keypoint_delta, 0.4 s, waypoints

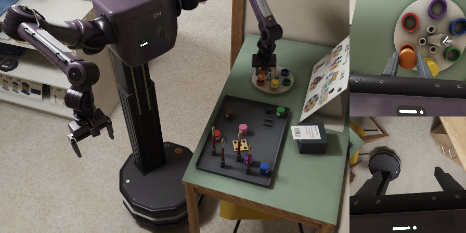R -340 1018 845, 0 100 0, -82 0 -58, 110. L 327 1355 1531, 1 97 24, 100 1 -7, 34. Base. Camera 1447, -6 73 68, 100 8 0

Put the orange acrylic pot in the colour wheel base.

L500514506496500500504500500 B500500500
